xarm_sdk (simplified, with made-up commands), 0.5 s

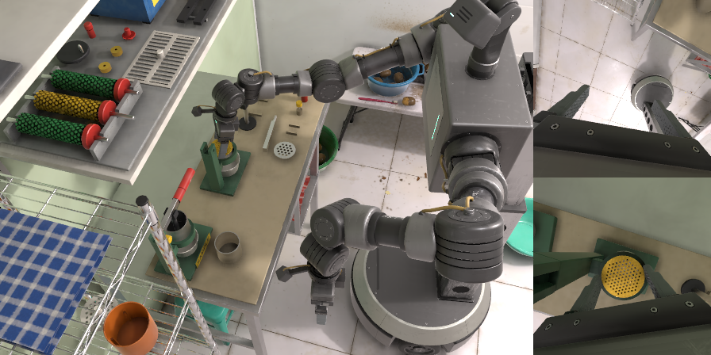R 745 -37 141, 25 9 -97, 34 -94 0, 73. L 389 499 279, 0 0 -100, 0 -100 0, 110. Base. Camera 379 970 1371, 13 -58 -80, -99 -12 -7
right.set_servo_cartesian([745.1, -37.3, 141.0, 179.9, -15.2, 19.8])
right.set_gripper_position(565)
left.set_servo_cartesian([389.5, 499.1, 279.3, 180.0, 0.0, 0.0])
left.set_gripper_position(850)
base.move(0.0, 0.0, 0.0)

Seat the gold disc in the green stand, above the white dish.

right.set_servo_cartesian([742.5, -37.5, 131.8, 179.8, -15.1, 19.7])
right.set_gripper_position(523)
left.set_servo_cartesian([389.3, 499.3, 279.2, 180.0, 0.0, 0.0])
